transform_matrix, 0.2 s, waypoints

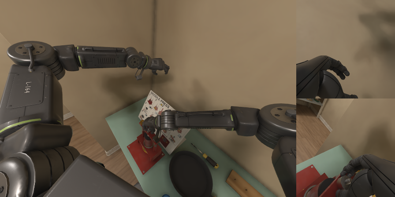R 377 142 283, 0 -1 -100, 27 96 -1, 27, tips 11 20 104, 21 58 105, 5 60 105, -9 36 47, -18 35 43. L 622 178 507, 62 -2 -79, -33 90 -28, 41, tips 12 -13 105, 20 -66 106, 5 -66 105, -8 -34 55, -18 -33 50. Base. Camera 130 35 799, 65 29 -70, 41 -91 0
right matrix: -0.963 0.269 -0.003 0.377 0.269 0.963 -0.013 0.142 -0.001 -0.014 -1.000 0.283; gripper: 0.027; thumb: 0.011 0.020 0.104; index: 0.021 0.058 0.105; middle: 0.005 0.060 0.105; ring: -0.009 0.036 0.047; little: -0.018 0.035 0.043
left matrix: -0.717 -0.326 0.616 0.622 -0.426 0.905 -0.018 0.178 -0.552 -0.275 -0.787 0.507; gripper: 0.041; thumb: 0.012 -0.013 0.105; index: 0.020 -0.066 0.106; middle: 0.005 -0.066 0.105; ring: -0.008 -0.034 0.055; little: -0.018 -0.033 0.050
base: 0.000 0.000 0.000

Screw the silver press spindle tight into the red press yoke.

right matrix: -0.989 -0.146 0.003 0.381 -0.146 0.989 -0.002 0.144 -0.003 -0.003 -1.000 0.287; gripper: 0.026; index: 0.021 0.059 0.105; middle: 0.005 0.058 0.105; ring: -0.009 0.035 0.047
left matrix: -0.717 -0.326 0.616 0.622 -0.425 0.905 -0.017 0.178 -0.552 -0.274 -0.787 0.507; middle: 0.005 -0.067 0.105; ring: -0.008 -0.034 0.056
